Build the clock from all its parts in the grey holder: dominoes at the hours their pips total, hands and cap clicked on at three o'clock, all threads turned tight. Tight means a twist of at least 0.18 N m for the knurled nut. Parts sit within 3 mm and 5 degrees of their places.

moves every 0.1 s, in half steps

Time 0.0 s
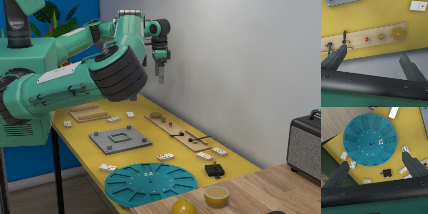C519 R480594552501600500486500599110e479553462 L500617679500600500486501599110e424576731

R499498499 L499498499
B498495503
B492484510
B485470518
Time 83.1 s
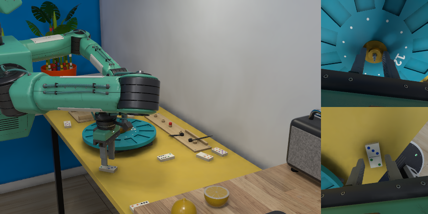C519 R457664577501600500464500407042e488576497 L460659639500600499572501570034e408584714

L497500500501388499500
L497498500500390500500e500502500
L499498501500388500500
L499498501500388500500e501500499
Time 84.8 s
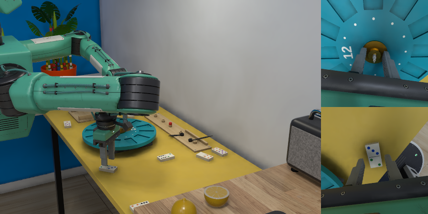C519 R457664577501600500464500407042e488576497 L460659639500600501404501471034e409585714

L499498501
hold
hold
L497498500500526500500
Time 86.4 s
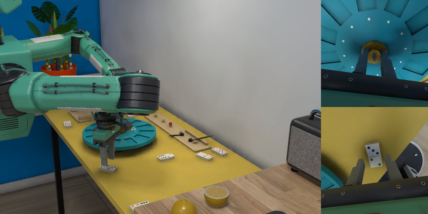C519 R457664577501600500464500407042e488576497 L460659639500600499543500590025e409584714

L499500499499614501500
L499500499500614500500
L499498499497614500500
L499498499499612501500e503500497
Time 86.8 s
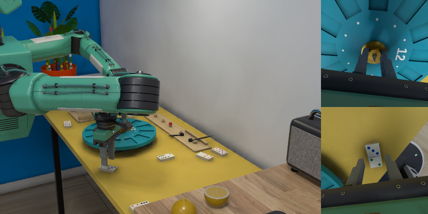C519 R457664577501600500464500407042e488576497 L460659639500600499596501529025e409584714

L497500497500612500500
L496500499500614500500
L496500499499614501500e501498499
L497500500499614501500
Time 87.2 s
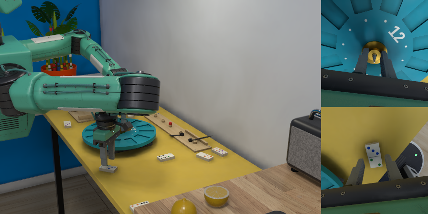C519 R457664577501600500464500407042e488576497 L460659639499600500586500449025e409583714

L497498500500612500500
L497498500500614500500e503502497
L497498500500614500500
L497498500500614500500
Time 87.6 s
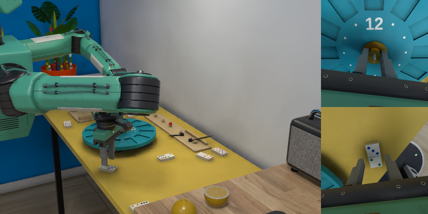C519 R457664577501600500464500407042e488576497 L460659639499600500530500405025e409583714

L497500500500612500500e501502499
L497498500500608500500
L497498500500602500500
L497498500500576500500e500498500
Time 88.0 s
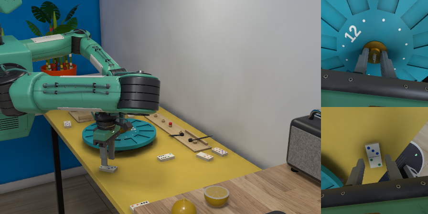C519 R457664577501600500464500407042e488576497 L460659639500600501444501417025e409584714

L497498500500538500500
hold
hold
L497498500500500500510
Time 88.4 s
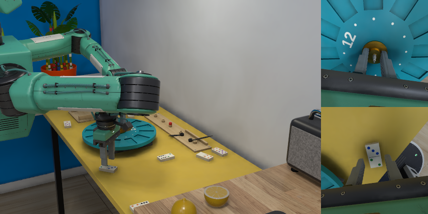C519 R457664577501600500464500407042e488576497 L460659639500600501431501427025e409583714

L497498500500500500508
hold
hold
L499500501500492500500
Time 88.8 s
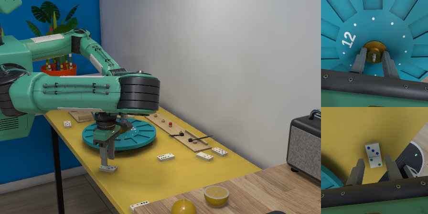C519 R457664577501600500464500407042e488576497 L460659639500600501431501427033e409583714

L499500501500456500500
L499498501500416500500e501502499
L497498500500398500500
L497498500500394500500
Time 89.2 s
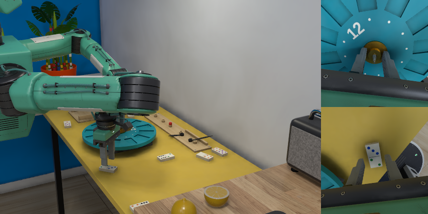C519 R457664577501600500464500407042e488576497 L460659639499600501475500403033e409583714

L497498500500392500500e500502500
L499498501501392499500
L497498500501394499500
L497498500500394500500e500502500
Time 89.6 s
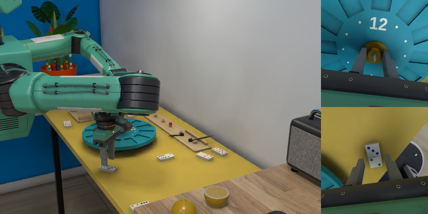C519 R457664577501600500464500407042e488576497 L460659639499600500551501414033e409584714

L497498500500394500500
L497498500500394500500
L497500500500394500500e499498501
L499500501500394500500
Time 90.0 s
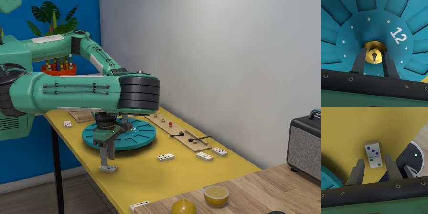C519 R457664577501600500464500407042e488576497 L460659639499600499597501475033e409584714

L499498499501394499500
L497498500501392499500
L497498500500392500500e500500500
L499498501500394500500
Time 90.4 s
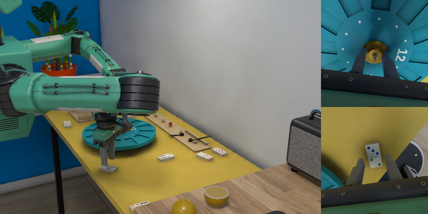C519 R457664577501600500464500407042e488576497 L460659639500600499586501551033e409584714

L499498501500394500500
L497498500500394500500e500502500
L497498500500392500500
L499498501500394500500
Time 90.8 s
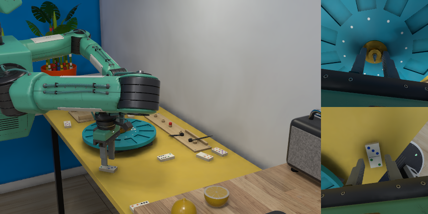C519 R457664577501600500464500407042e488576497 L460659639500600499525501597033e409584714

L499500501500394500500e500504500
L497500500501394499500
L497498500501392499500
L497498500499400499500e499502501
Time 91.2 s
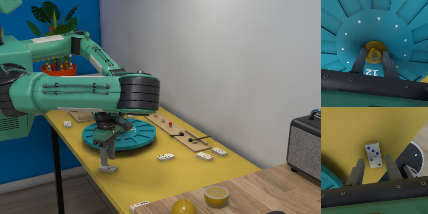C519 R457664577501600500464500407042e488576497 L460659639501600500449500586033e409585714

L499498501499436499500
hold
L497498500
L497498500500500500500
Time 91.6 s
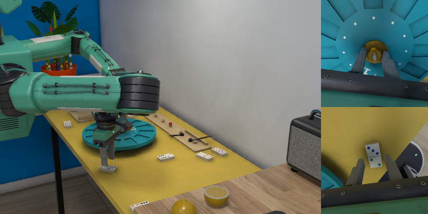C519 R457664577501600500464500407042e488576497 L460659639501600500427501569033e409584714

L497498500500500500467
hold
hold
hold
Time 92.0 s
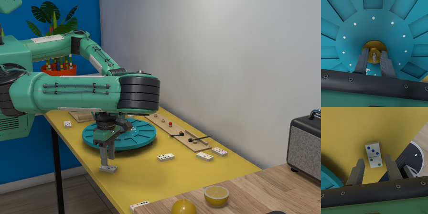C519 R457664577501600500464500407042e488576497 L460659639501600500427501568025e409584714

L499498499500526500500
L499498499500570500500
L499498499500600500500e501502499
L497498500500612500500
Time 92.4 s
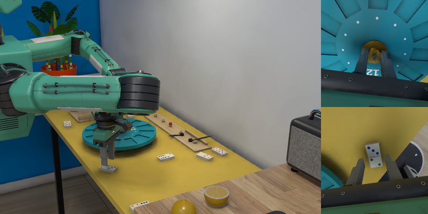C519 R457664577501600500464500407042e488576497 L460659639501600500472501596025e409584714

L497498500500614500500e500496500
L497498500500612500500
L497498500500612500500
L497498500500614500500e500500500
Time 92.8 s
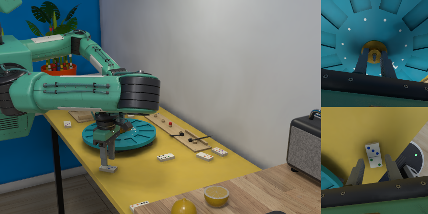C519 R457664577501600500464500407042e488576497 L460659639501600499543501590025e408584715

L497498500500614500500
L497498500500614500500
L497498500500614500500e501502499
L497498500500612500500
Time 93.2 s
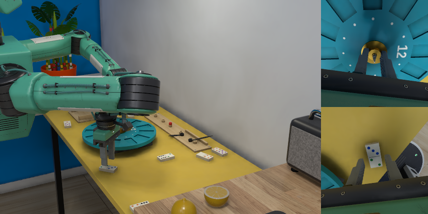C519 R457664577501600500464500407042e488576497 L460659639500600499598500519025e408584714

L497498500500602500500e503496497
L497498500500586500500
L497498500500574500500
L497498500500570500500
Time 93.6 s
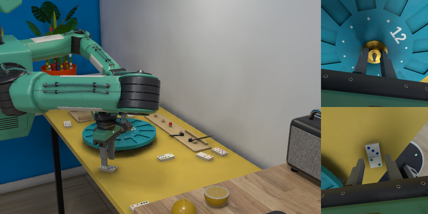C519 R457664577501600500464500407042e488576497 L460659639500600499591500459025e409584714

L497498500500558500500
L497498500500540500500
L497498500500492500500
L497498500500478500500
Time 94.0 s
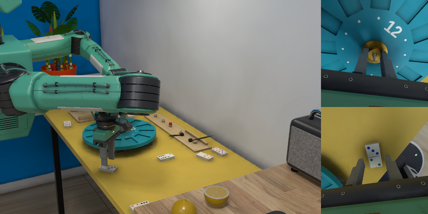C519 R457664577501600500464500407042e488576497 L460659639500600500585500447025e409584714

hold
hold
L499498501
L499498501500506500500
L499498501500532500500
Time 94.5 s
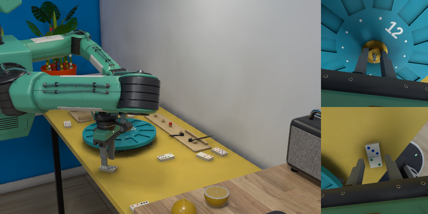C519 R457664577501600500464500407042e488576497 L460659639500600499585500447025e409585714

L497498500500556500500e501496499
L499498501500560500500
L497498500500550500500
L497498500500528500500
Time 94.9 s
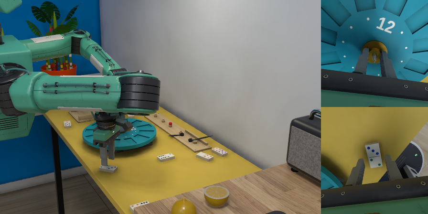C519 R457664577501600500464500407042e488576497 L460659639499600500558500419024e409584714

hold
L497498500499502499500
hold
hold
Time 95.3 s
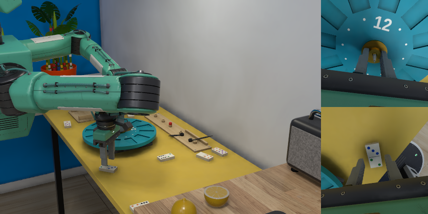C519 R457664577501600500464500407042e488576497 L460659639500600499554500416024e409584714

hold
L499498501500510500500
L499498501500518500500
L499498501501514499500
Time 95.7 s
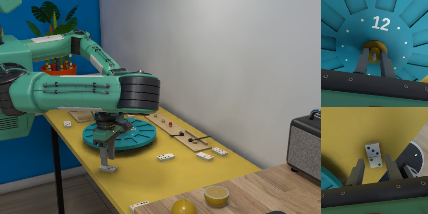C519 R457664577501600500464500407042e488576497 L460659639500600499548500412023e409584714

L497498500501506499500
hold
hold
L497498500500512500500
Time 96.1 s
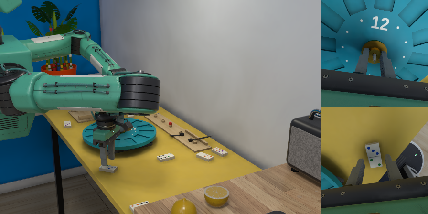C519 R457664577501600500464500407042e488576497 L460659639500600500546500411023e409584714

L497498500500522500500
L497498500500518500500
hold
hold
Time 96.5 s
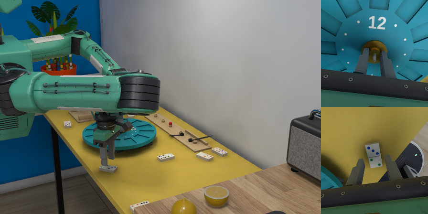C519 R457664577501600500464500407042e488576497 L460659639500600500538500407023e409584714

R497514500
R496528501500498500500
R496534501
R497530500
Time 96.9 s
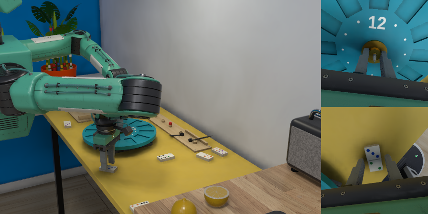C519 R456668577501600500465500406042e489579498 L460659639500600500538500407023e409584714

R497516500
R499504501
hold
hold
R497498500500500500473 L499498501500502500512
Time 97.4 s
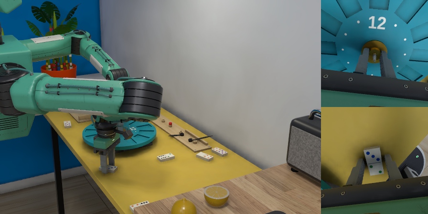C519 R457672577501600500465500406042e489580499 L460659639500600500538500407023e409584714

hold
hold
hold
L497496500
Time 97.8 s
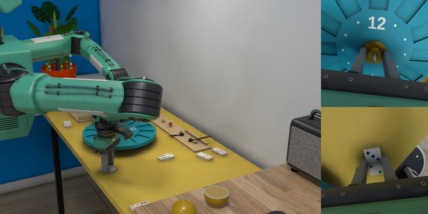C519 R456672577501600500465500406029e489581499 L460659640500600500537500407035e409584714

L497486500
R497496500 L497472500
R497482500 L499460501e500472497
R499466504500496500500e497476500 L497454506e494470506
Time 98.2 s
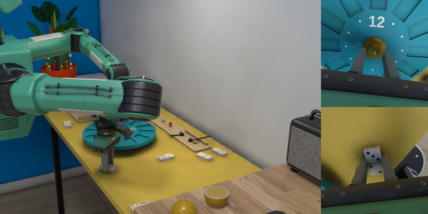C519 R456669577501600500465500406029e489580498 L460653640500600500537500407035e408581714

R492448523500472500500e505462524 L492448526500494500500
R485436547500444500500e512454551 L485450553500486500503
R480434567499422499500e517450577 L479466582500482500500
R478440581499412499500e518452597 L475484601500482500500
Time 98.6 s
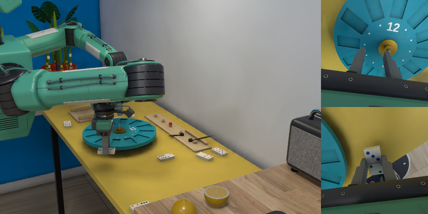C519 R454657587501600499508499400029e491570508 L457645652500600500546500411038e400576721

R475460592500410500500e515466611 L471494605500482500500
R474480600500410500500e514482619 L472498607500482500503
R472504595500412500500e509500620 L472500607500482500500
R475520587500420500500e506514606 L474502605500480500500
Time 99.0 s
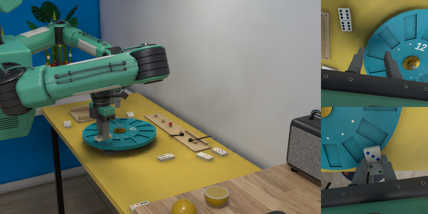C519 R449654605501600499562498421029e494565533 L453645673500600500556500417041e383576733

R482526565503438500500e502520576 L474518600500480500500
R488526541503456500500 L476538591501480501500
R493516519501476499500 L483562570501480501500
L487574548501482499500
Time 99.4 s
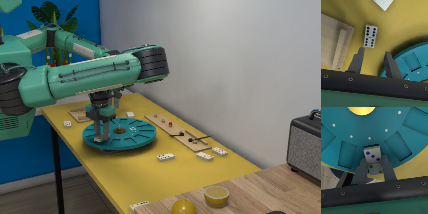C519 R447659616502600500585498447029e494569546 L448655693500600499569500428041e370581739

L491566530501488499500
L493546519503492500500e499518501
L497522509e504504499
L499506501500498500500
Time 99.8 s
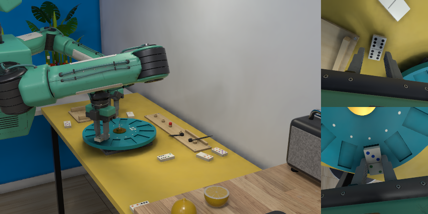C519 R447659616502600500585498447029e494568546 L447664697500600500573500431041e368585740

hold
L500496497
hold
hold
R500500497 L500498494
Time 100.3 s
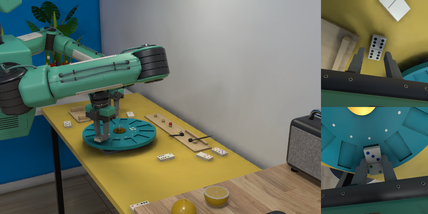C519 R447659616502600500585498447029e494569546 L447664697500600500573500431041e368585740

R500498494
hold
R500498497
hold
hold
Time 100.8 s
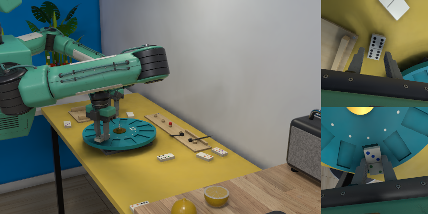C519 R447659615502600500585498447029e494569545 L447664697500600500573500431041e368585740

R496502501 L503506497500506500500
R496504504500502500500 L506514497500512500500
R497504503 L504518499500510500500
R497504500501502501500 L501518499
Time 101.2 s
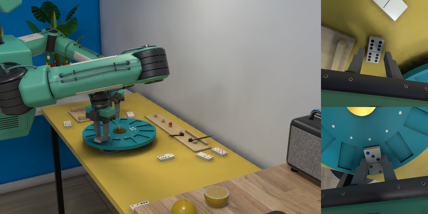C519 R447660616502600500584498446029e494569547 L448667696500600500569500427041e369587739

R497506497 L500520497
R499506499 L499522496
R499504499 L499514499
R499502499
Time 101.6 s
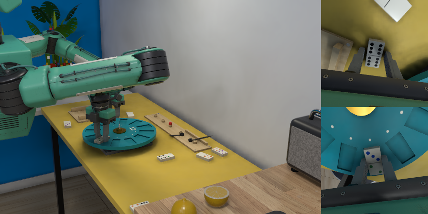C519 R446661616501600500584499446029e494571546 L448671696500600500569500427041e370589739

hold
hold
R500500497500500500513 L500498497501500499475
hold
hold
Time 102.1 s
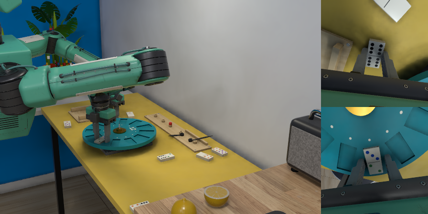C519 R447661616501600500584499446042e494571546 L448671696500600500569500427029e370589739

L499498499
R499492499 L499490499
R499476499 L499474499
R514466494499504499500 L507458490500502500500
